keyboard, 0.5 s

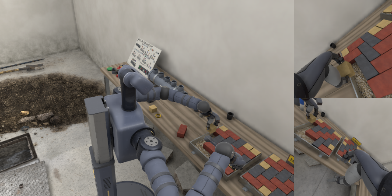R 399 864 687, 0 100 1, 83 0 55, 55, tips 15 12 125, 24 82 125, 6 81 126, -10 40 66, -22 39 60. L 442 982 1113, -1 100 0, -83 0 -55, 42, tips 14 -19 124, 24 -76 125, 7 -76 125, -10 -43 56, -22 -42 51. Base. Camera 1875, 1 56 83, 100 -2 0

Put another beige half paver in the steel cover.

L> d3 f18 s11 e1 x15 thumb 1 1 0 middle 0 -1 0
